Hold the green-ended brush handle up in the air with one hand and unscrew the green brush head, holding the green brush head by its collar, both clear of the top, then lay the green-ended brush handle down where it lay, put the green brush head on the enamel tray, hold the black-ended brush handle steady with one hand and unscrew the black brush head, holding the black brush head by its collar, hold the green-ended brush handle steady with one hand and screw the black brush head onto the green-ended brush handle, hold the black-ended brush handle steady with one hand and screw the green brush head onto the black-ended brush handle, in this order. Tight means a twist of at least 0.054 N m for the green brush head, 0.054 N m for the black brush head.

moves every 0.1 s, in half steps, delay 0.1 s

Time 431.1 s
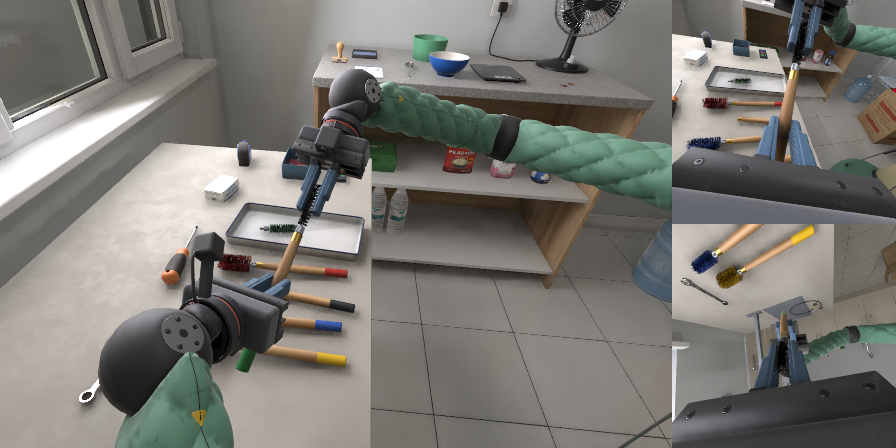C536 R494580362469556423592496460014e613588467 L486596340534541584593500462016e530596187

R503496498466558421500e497476502
R502496496466558421500
R500496497466558421500
R500496497469556424500
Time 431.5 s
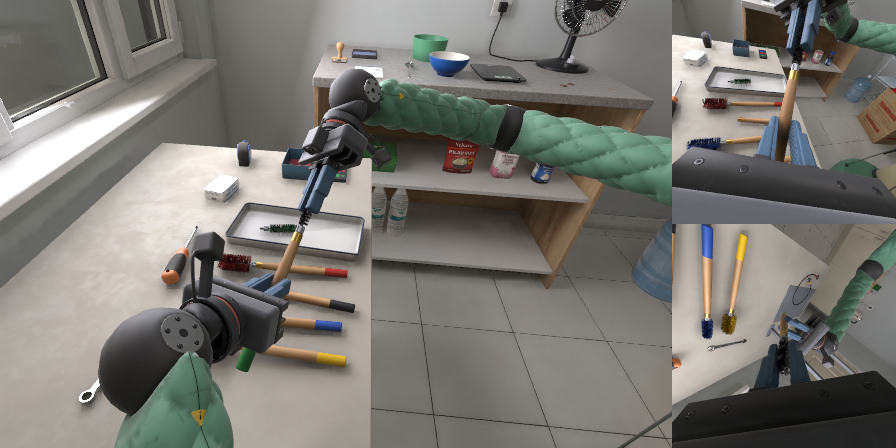C536 R494579362468555423549440437014e615583469 L486595340535541584593500462016e530596187

R502496499472548436500
R503498498481536454500
R503496498489520476500
R500496497
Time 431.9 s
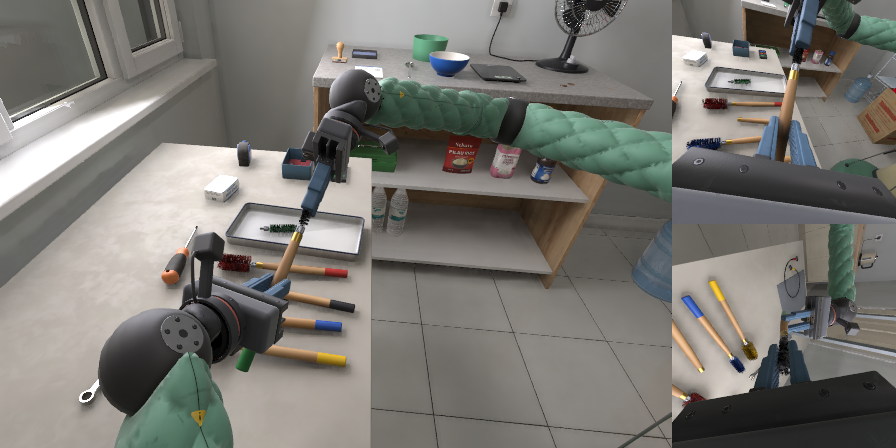C536 R495580362468555423494418443014e616579470 L486596340535541584592500462016e530596187

hold
hold
R502496496493514483500
R502496496485526466500
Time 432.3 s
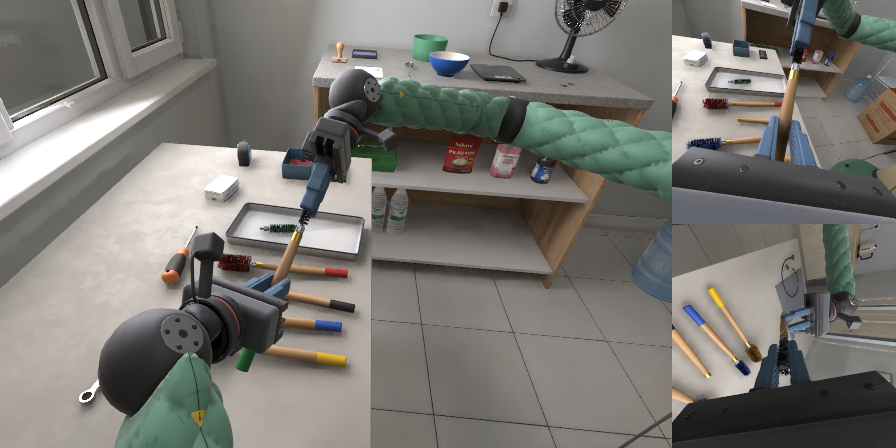C536 R494580362468555423489417445014e616578470 L485596340535541585593500462016e530596187

R503496498482530459500
R502496499484528462500e493488498
R500496497489520476500
hold
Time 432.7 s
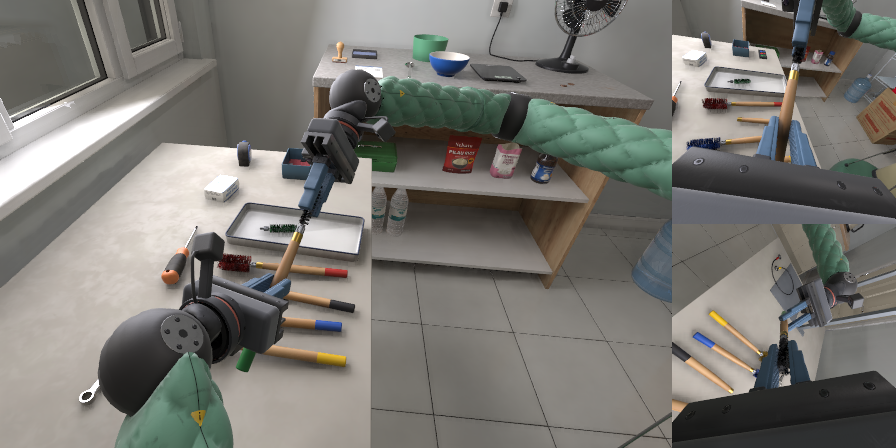C536 R495580362468555423458419459014e616576470 L486596340535541584592500462016e530596187

hold
hold
R502496499493514483500
R502496499485526466500
